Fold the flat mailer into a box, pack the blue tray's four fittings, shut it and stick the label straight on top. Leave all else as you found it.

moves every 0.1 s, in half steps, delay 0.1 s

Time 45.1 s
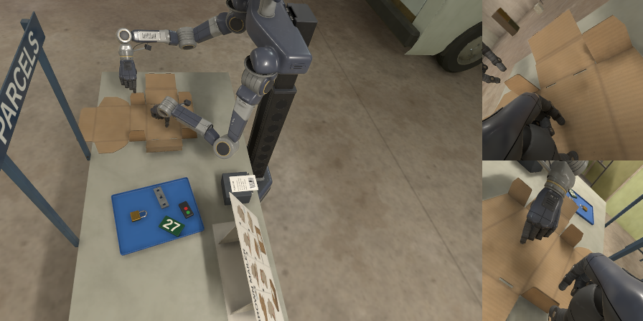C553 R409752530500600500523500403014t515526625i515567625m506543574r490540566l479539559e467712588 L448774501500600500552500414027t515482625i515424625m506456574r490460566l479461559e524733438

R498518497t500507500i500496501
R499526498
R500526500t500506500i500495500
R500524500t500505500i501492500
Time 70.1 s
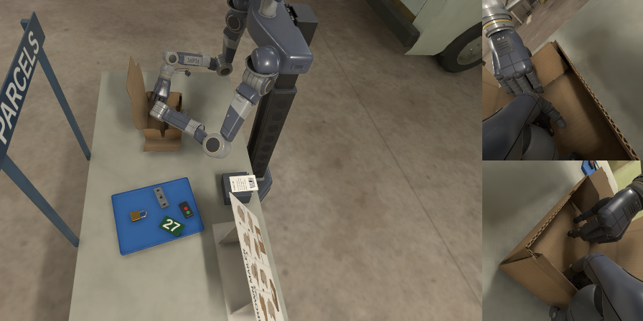C553 R439773533467594509508512401027t515526624i521568625m504567624r488564622l473567609e515743585 L451775495500600499516499401025t516484624i516431624m507457573r490460564l479461558e513717423

R502504511t505534487i500484495m500492497r500498499
Rt505535485i500482494m500491497r500496499
R504502502t506532486i499481494m500489497r500494498l500498500
Ri499482494m500489496r500493498l500497500
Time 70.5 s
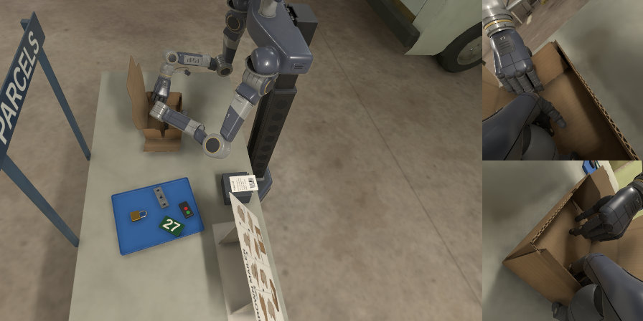C553 R439773534467594510507513401017t514533623i521566625m504565624r488564621l473567609e516743585 L451775495500600500516500401025t516484624i516431624m507457573r490460564l479461558e513717423

Rt506528488
R502498499491496504500t506529487m501491496
R501498502479494509500
R499498503474492512500
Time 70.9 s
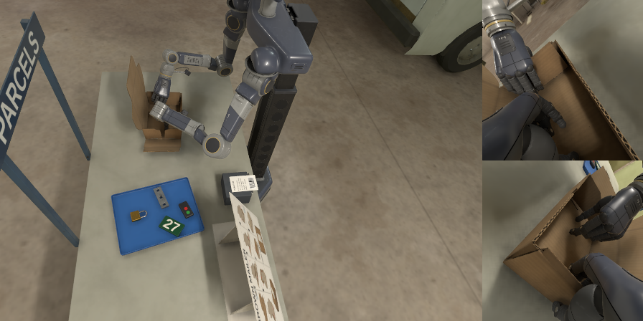C553 R439773534466594508509511401014t514534623i520563624m504563624r487561621l472564609e517743584 L451775495500600500516500401025t516484624i516431624m507457573r490460564l479461558e513717423

R498498501475490514500
R498498501478492514500
R497498499480494513500
R497498499487496509500
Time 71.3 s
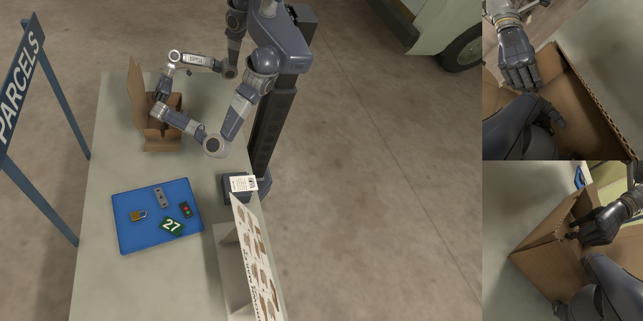C553 R438773535458590490515496401013t516535622i521563624m504563624r487561621l472564609e524744580 L451775495500600499516500401025t516484624i516431624m507457573r490460564l479461558e513717423

hold
Rt503527488r501494498
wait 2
R498496497500500500500
R497494495500502500500
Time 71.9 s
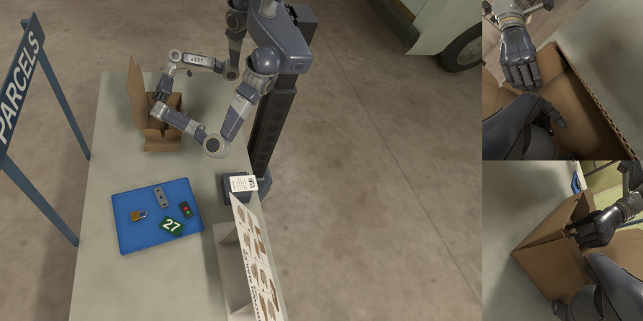C553 R438773535455588485517492402012t516535622i521563624m504562624r488561621l473564609e526744579 L451775495500600499516500401025t516484624i516431624m507457573r490460564l479461558e513717423

hold
hold
R501494497498500501500
Rt502527488
R499496496500502500500t501524490i500487495m500493497r500495498
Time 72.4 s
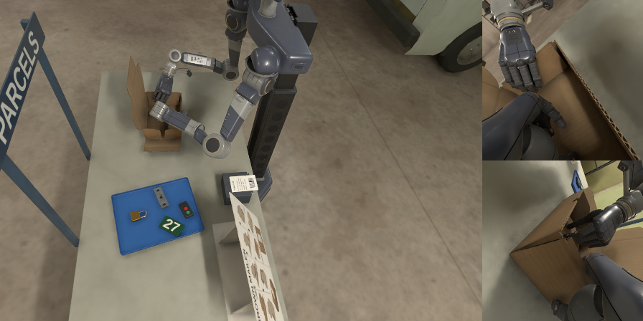C553 R438773535455588486516493402012t516535623i521563624m504562624r488561621l472564609e526744579 L451775495500600499516500401025t516484624i516431624m507457573r490460564l479461558e513717423

R500496493506504498500t499517494i500492497m500496498r500496499
R502496492513508494500t499511497i500495498m500497499r500497499
R501496490518510491500t498508498i500497499m500499499
R502498489520508490500t498506499i500499500r501499500
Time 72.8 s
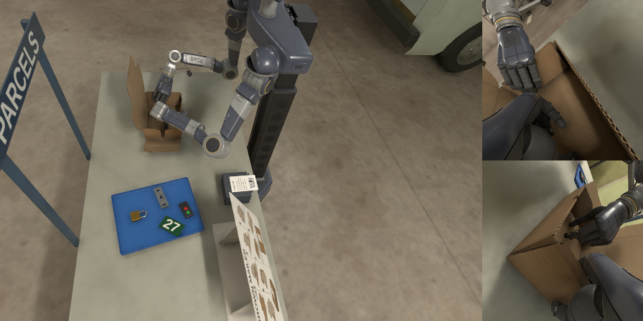C553 R438772534458590495512500401015t515532624i521562624m504562623r487560621l473564609e524744580 L451775495500600499516500401025t516484624i516431624m507457573r490460564l479461558e513717423

R505504492520508487500t498506498i500501500m500501500
R504506495518506484500t499506498r500501500
R503506498511504488500i500501500m500502501
Rt502506499
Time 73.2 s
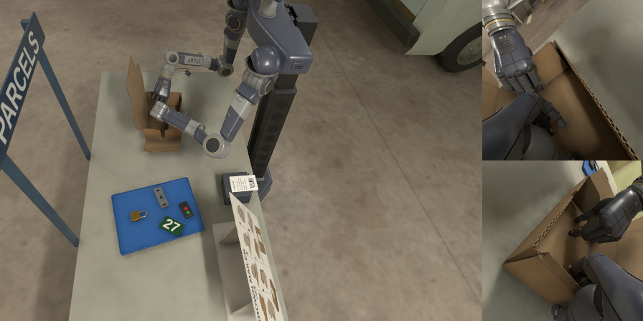C553 R439773533467594509508513401019t513529624i521564624m504563623r488561621l473564609e517743584 L451775495500600499516500401025t516484624i516431624m507457573r490460564l479461558e513717423

Rt503505499i500501500
hold
R502502499t504508498i500499500m500499500
R501502502t504520494i500492498m500496499r500498500
R502502503t506532487i499485495m500493497r501497499
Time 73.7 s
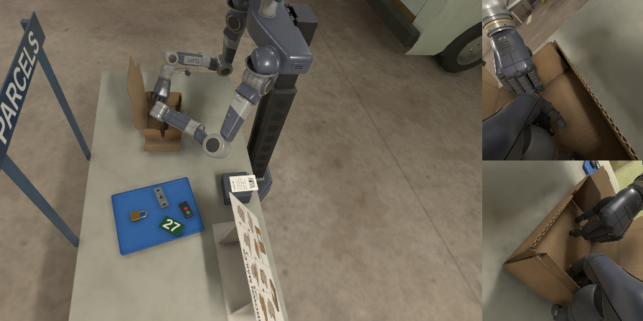C553 R439773533467594510508513401020t513530624i521565624m504564624r487561621l473564609e516743584 L451775495500600499516500401025t516484624i516431624m507457573r490460564l479461558e513717423

R502500503t506534485i499484495m500492497r501496499
Rt506532485i499485495m500491497r501495498l500499500
Rt506529486l500498500
R504498495497498499500i500487495m500492497r500495498
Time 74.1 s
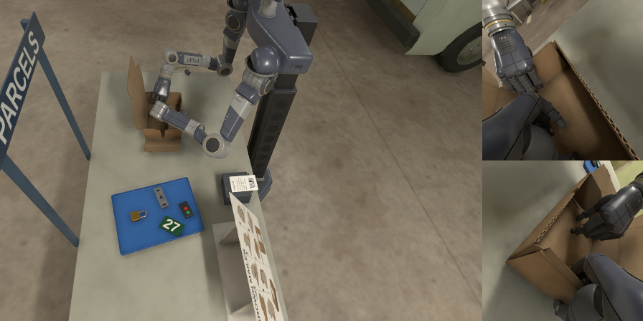C553 R439773535467594511507514401008t513537622i520560623m504560623r488560621l472564609e516743584 L451775495500600499516499401025t516484624i516431624m507457573r490460564l479461558e513717423

R504496495489496505500l500498500
R502496496479494509500r500496499
R501496497476492511500t507529486
R501496497475490514500
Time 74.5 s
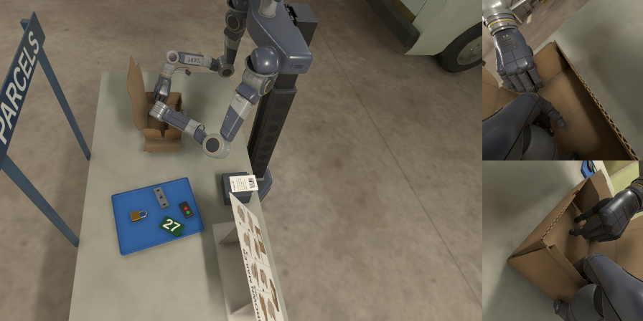C553 R438773535464593503509507401007t514537622i521559623m504559623r488559620l472561609e519744583 L451775495500600499516499401025t516484624i516431624m507457573r490460564l479461558e513717423

R499496498477492515500r500495498
R498498497480492513500t505529486
R498498497487494509500
R499496496
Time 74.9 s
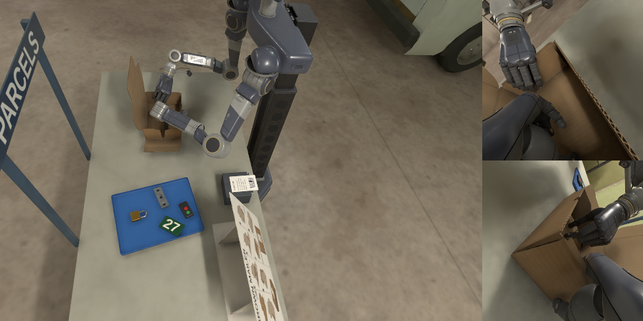C553 R438773535456589487516493401006t515537622i521558623m504559623r488559621l472561609e525744580 L451775495500600499516499401026t516484624i516431624m507457573r490460564l479461558e513717423

Rt504528487
hold
R500496493498500504500t504526488i499489496
R500496493500502514500t503524490i499490497m501494498
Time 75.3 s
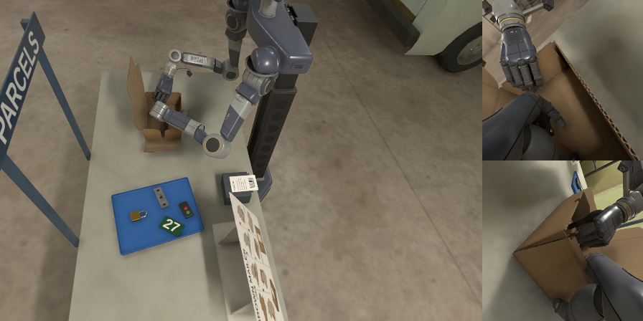C553 R438773535455588485517492402006t515538622i521558623m504559623r487559621l472561609e526744579 L451775495500600499516499401026t516484624i516431624m507457573r490460564l479461558e513717423

R503496493500504526500t503522491i499491497m501495498
R504498495499504532500t502521491i500492497
R504502495498502534500i500493497m500496498r501496499
R504510495496502531500t500522491r501497499
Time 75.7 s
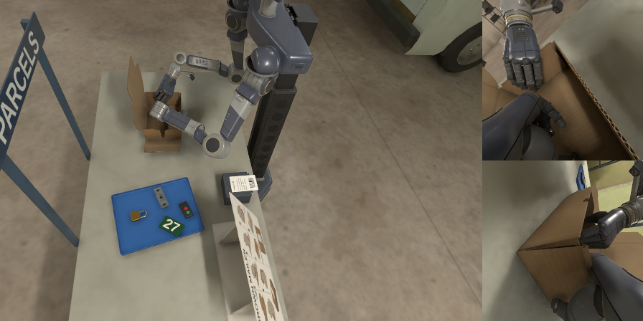C553 R438772535440579487515496401007t518536623i521558623m504558623r488558620l472561609e534744573 L451775495500600499516500401026t516484624i516430624m507457573r490460564l479461558e513717423

R505520497496500524500t498522491i499495498
R504526499498496518500t499524490i499494498m500499500r500499500
R504530499i500495498
R503530498t499525490i500493498m500497500l500497500
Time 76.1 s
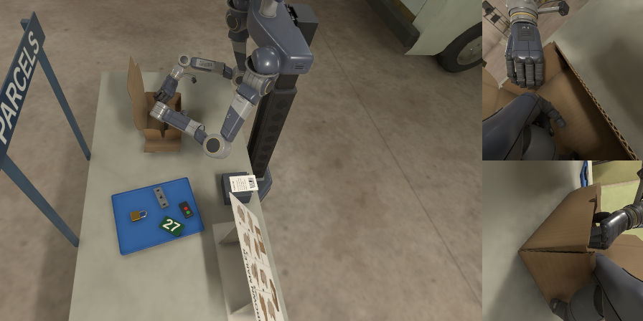C553 R437771534433573490514499401006t519535624i520556623m504557623r488557620l472561609e539743568 L451775495499600500516500401025t516483624i515429624m507457573r490460564l479461558e513717423

hold
Rl500498500
hold
hold
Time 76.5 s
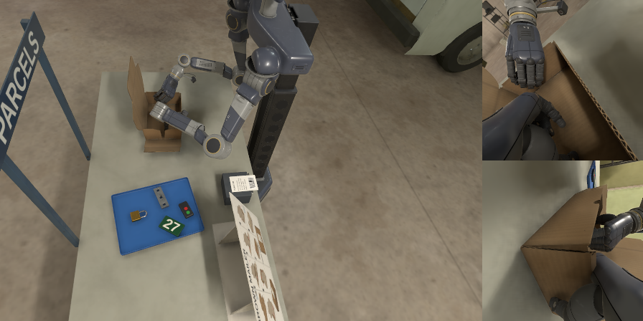C553 R437771535432572491516504401004t520537624i521556623m504556623r488556620l472558609e539743568 L451775495499600500516500401025t516483624i515429624m507457573r490460564l479461558e513717423

R503536498t499530485i499490496m500496498r500499500
R503540498t500532484i499489495
R503542498t500534483i500487495m500494498l500498500
Rr500499500
hold
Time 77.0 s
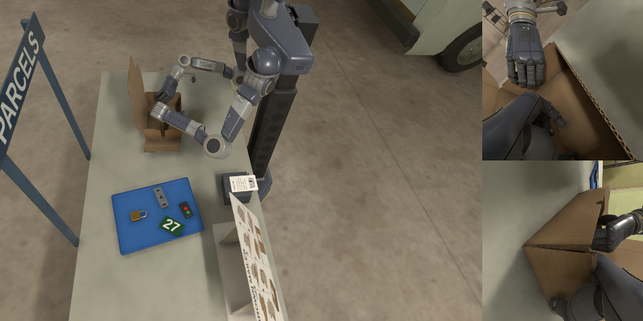C553 R437771535431572492517506402003t521537624i520555623m504555623r488556620l472558609e539743568 L452775495499600500516500401026t515483624i515428625m507457573r490460564l479461558e513717423

Rr500499500
Rr500498500
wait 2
Rt498530486i498490496m501496498
Rt498527488i498491497m501497499
Rt498524489i498493497
Rt497523490m500498499
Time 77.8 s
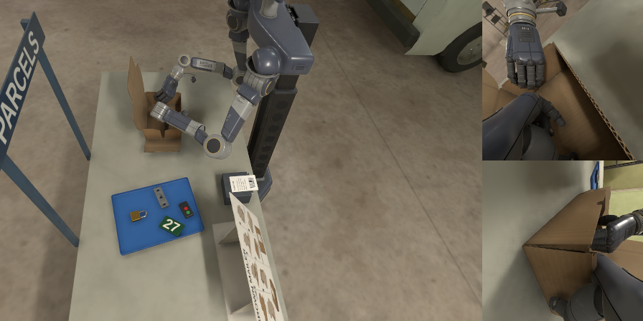C553 R437771535431572492518506402004t521537624i520555624m504555624r488554621l472556609e539743568 L452775495499600500516500401027t515483624i515427625m507457573r490460564l479461558e513718423

R504542499t497522491i500494497
Rt497521492i500494498
Ri500495498m500498499
Rt497520492
hold
hold
Rt498529487i500490496m500496498
Rt499534482i499487494m500494497r500497499
Rt500536481i499486494m500493497
Ri499486494l500499500
hold
Ri500486494
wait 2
Rt499533484i500487495m501495498
Rt499531485i500489495
Rt499530486i500489496
Rt498529487i500490496m500496498r500498499
Rt498528487
hold
Rt498528488i500491496
Rt498527488
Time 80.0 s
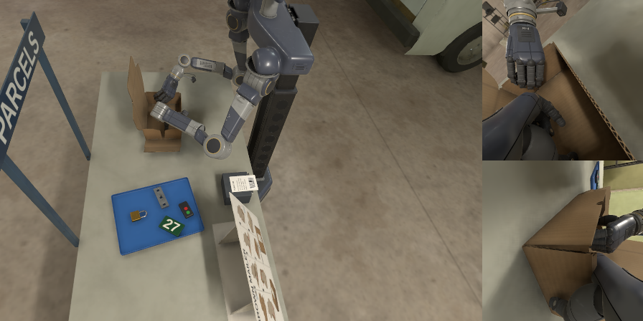C553 R437771534431571492517506402003t521536624i521555624m504555624r487554621l472556609e539743568 L452775495499600500516500401027t515483624i515427625m507457573r490460564l479461558e513718423

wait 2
Rt497524490i499493497m501497499r500499500
Rt497521492i499494498m501498499
Rt497519493i499495499
Rt497518493m500499499
Rt497517494i500496499m500499500
hold
Rt497516494i500497498
hold
Ri500497499
hold
Rt496515495i500497499
R500536500479500504500t496513496i500498500
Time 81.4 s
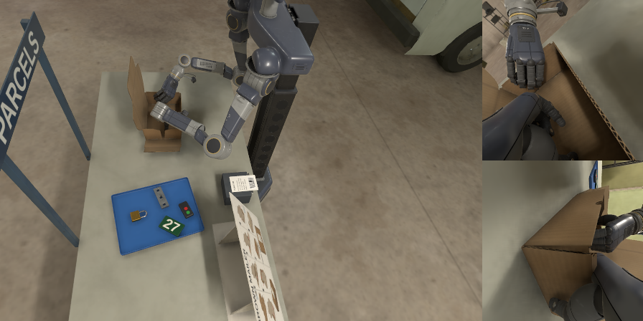C553 R437771534431572492517505402005t520536624i521556624m504555624r487554621l472556609e539743568 L452775495499600500516500401027t515483624i515427625m507457573r490460564l479461558e513718423

R496530501479498504500t496512496i500499499m499500500
R494526502t496512496i500499500
R495520503483498506500t496512496
R495516503t496511497m501500500r501500500
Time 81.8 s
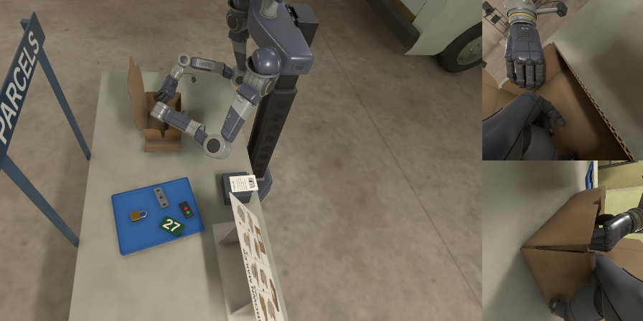C553 R437771534432573490516501401006t520535625i521556624m503556624r487554621l472556609e539744569 L452775495499600500516500401027t515484624i515428625m507457573r490460564l479461558e513718423

R494514502m501500500
R494510502i500500499
R495510503
R495510503
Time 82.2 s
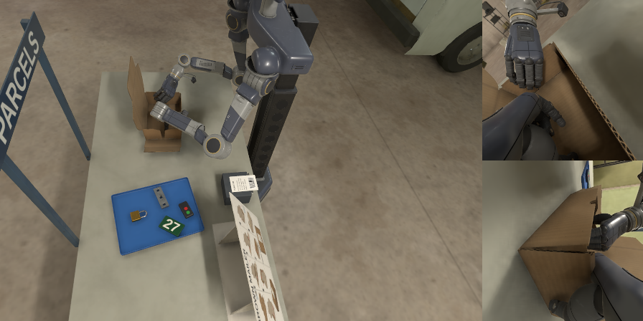C553 R437771534432572488516498401008t519534625i521556624m504556624r488555621l472556609e539743568 L452775495499600500516500401027t515484624i515428625m507457573r490460564l479461558e513718423

hold
hold
R495510503495496508500t498517494i499497499m500498499
R495512503497498507500t498520493i499495499m500497499
R495512503498500508500t498520493
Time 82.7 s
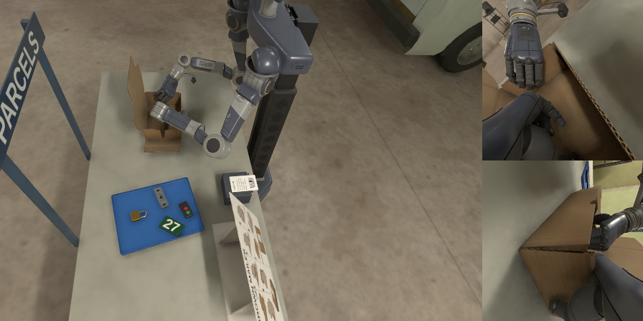C553 R437771534432572488516499401007t519534625i521556624m504556624r488555621l472556609e539743568 L452775495499600500516500401027t515484624i516428625m507457573r490460564l479461558e513718423

R496510501r500498499
hold
hold
R496518501498498508500
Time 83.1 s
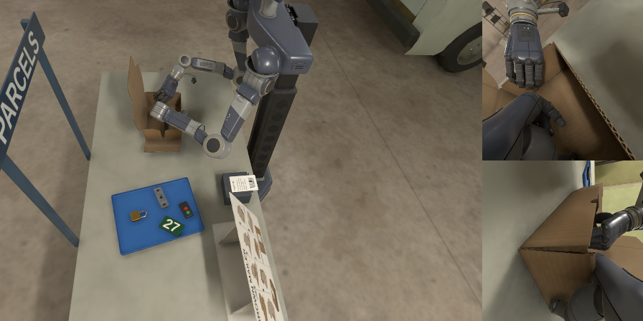C553 R437771534431572490514499401005t519535625i520555624m504555624r488555621l472556609e540743567 L452775495499600500516500401027t515484624i516428625m507457573r490460564l479461558e513718423

R496524501500500507500
R496528501500500507500
R494532499501500509500e515496479
R494534499501502509500r500499500
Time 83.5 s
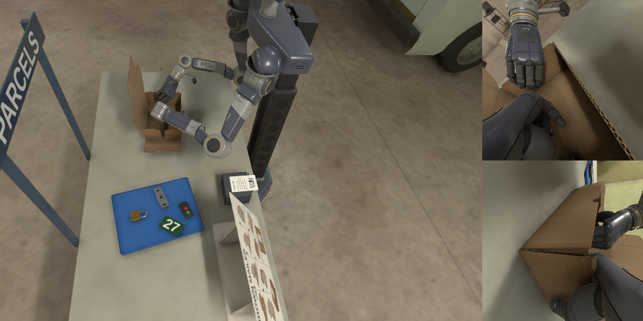C553 R437771534431572493512502401005t518535625i520555624m504555624r488555621l472556609e540743567 L452775495499600500516500401027t515484624i515428625m507457573r490460564l479461558e513718423

R493536497501502509500
R493534497501500509500
R492534498501498509500r500498499
hold
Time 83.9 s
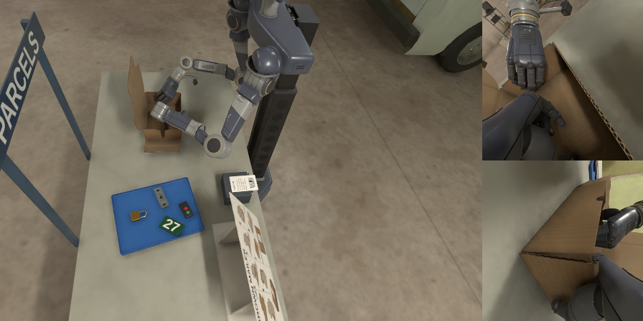C553 R437772534431572498508505400005t515536624i520555624m504556624r488556622l472556609e542743565 L452775495499600500516500401027t515484624i515428625m507457573r490460564l479461558e513718423

hold
R493534497
R492536495
R493538493
R493540493
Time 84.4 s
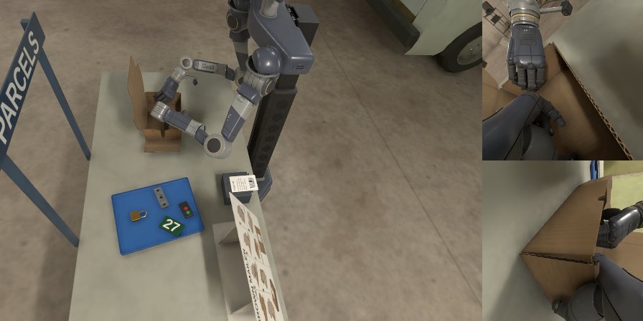C553 R438772534431572499508506400005t515536624i520555624m504556624r487556621l472556609e542743565 L452775495499600500516500401027t515484624i515428625m507457573r490460564l479461558e513718423

hold
hold
hold
R493540493498498511500m500498499
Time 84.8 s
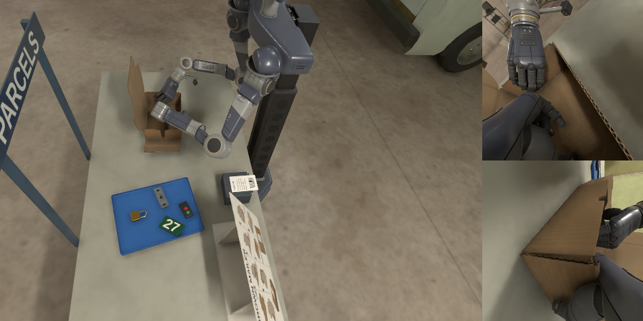C553 R438773534431573499508507401005t514536624i520555624m504556624r487555621l472556609e542743566 L452775495499600500516500401027t514484624i515428625m507457573r490460564l479461558e513718423

R493542493498500511500t502517494
R492544491499500510500i500497499
R492544491499502510500t503516495m500498499r500499500
R492546491t503515495
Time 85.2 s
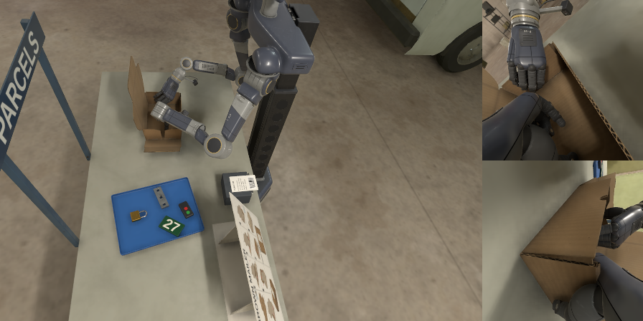C553 R438773535431572502506509401005t514536624i520556624m504556624r487556621l472556609e542743565 L452775495499600500516500401027t514484624i515428625m507457573r490460564l479461558e513718423

R491546489500500512500
R491546489502500513500
hold
hold
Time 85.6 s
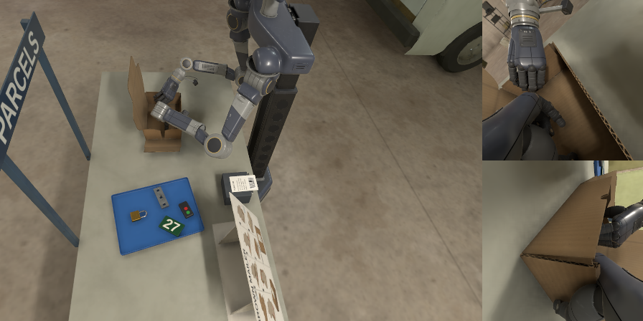C553 R438773535432573503505509401005t513537624i520557624m504557625r487557622l472556609e542743566 L452775495499600500516500401027t514484624i515428625m507457573r490460564l479461558e513718423

R493504500500500500500 L493504500500500500500
hold
Rr501497499
hold
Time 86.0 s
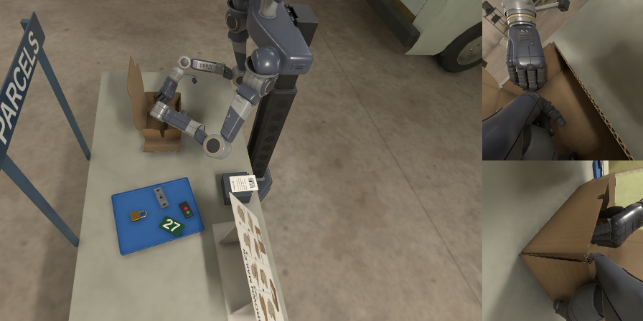C553 R437773535435576503507509401005t513537624i520557625m504557625r487557622l472556609e539744568 L451774495499600500517500401026t515483624i516428625m507457573r490460564l479461558e513718423

hold
R499506498497500507500 L503494501t500495500i500503500
R499506498495500508500 L501480502499498498500t501483497i501514497m500500499r500500499l500500499
R497506499497498509500t502514495l501499500 L498458504500492500500t502471492i503527492m500500497r500500497l500500498
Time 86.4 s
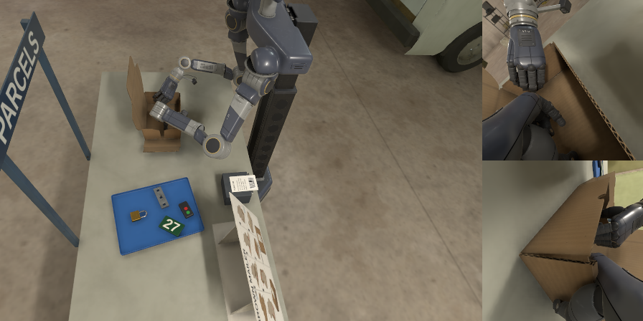C553 R437773535434575502507508401005t514537624i521557625m504557625r488557622l472556609e540743567 L451774495499600500516500401025t515482624i515427625m507457573r490460564l479461558e513718423

R497506499497498509500 L494442509500486500500t504464486i505534486
R496506501497498509500 L489448509500482500500t499504502i498495503m500500502r500500503l500500502
R497506502 Lt499511505i498489506
Rt499514495 L499496503t499510505i498490505
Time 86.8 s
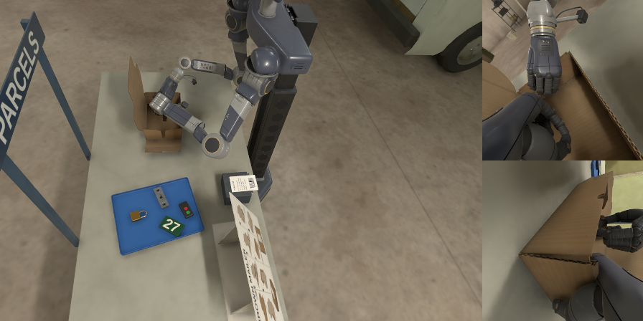C553 R437773534432574500508507401005t515537624i521557624m504557625r488557622l473556609e541743567 L449764496499600499525500403000t516459619i517448620m507457571r490460562l479461557e512715421

Lt500501502i500499502e498494497
L501500502t500496501i500503501
Lt500495500i500504500
R501500502500500500500 L501500502t499495500i500506500
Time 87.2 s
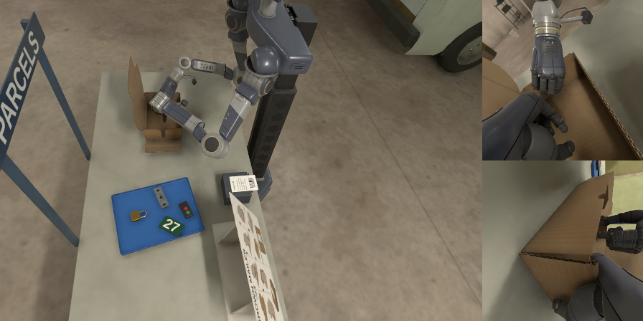C553 R437773534432573500508507401005t515537624i521557624m504557625r488557622l473556609e541743567 L449763496499600500527500404004t515467624i516439626m507457574r490460566l479461559e512714421

Lt500495500i501506500
Li501506500
Rt498514495 Lt500496500i501505499
Lt500496500i500504499
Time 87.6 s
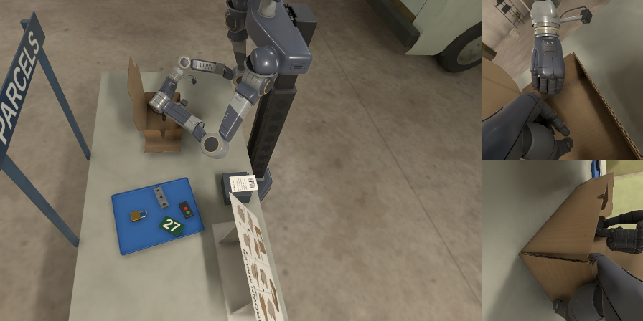C553 R437773534433574500508508401005t514537624i520557625m504557625r488557622l473556609e540743567 L449763497499600500526500404000t515462624i516446626m507457574r490460566l479461559e512714421

Lt501492497i502510497r500500499
R498502501498500504500 L499490503500494500500t502478490i504523489m500500497r500500497l500500498
R498502501496498505500 L494478506500488500500t502478490i504524489l501500497
R498502501496498505500 L490464511500478500500t501487495i502515494m500500497r500500497
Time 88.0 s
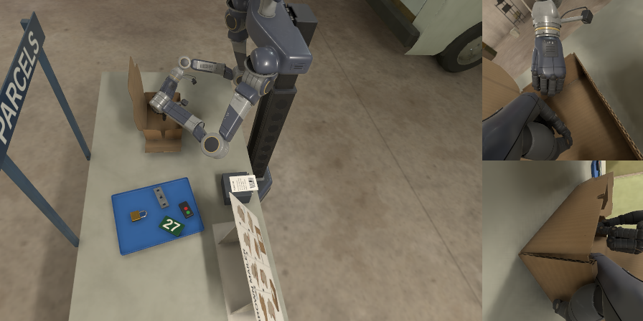C553 R437773534433574500509507401005t514537624i520557625m504557625r488557622l473556609e540743567 L449762497499600500528500404000t515459624i517449625m507457573r490460565l479460559e512714421

R497504502496498505500 L486456516500470500500t501497499i500504499m500500497r500500497l501499497
R495506503494496506500 L486460519500466500500t501498499i500503499m500500497r500500497
R495506503495496508500 L487470520500464500500t501498499i500503499m500500497r500500497l500500498
R495508503495496508500t497513495l499500500 L485480521501464502500i501502499m500500498r500499498l500500498
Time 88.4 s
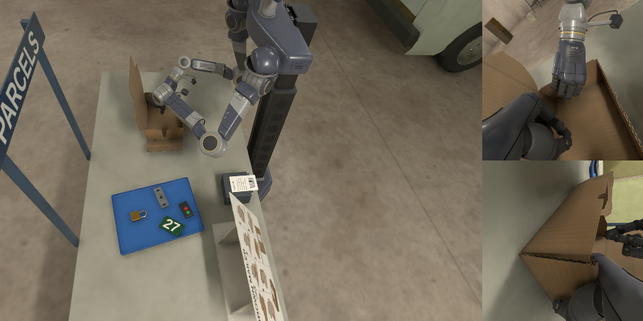C553 R437772534432574496511505401005t514537624i521557625m504557625r488557622l473556609e540743567 L446754499500600499547500412000t514460624i517450625m507457569r490460561l479460555e509712421

R494510502494496509500 L485486521500464500500l500500499e486500511
L488490522500464500500e483500514
R494512502495496510500 L486490523500462500500i500500499m500500501r500500501l500500501
L486490523500462500500m500500502r500500502l500500502
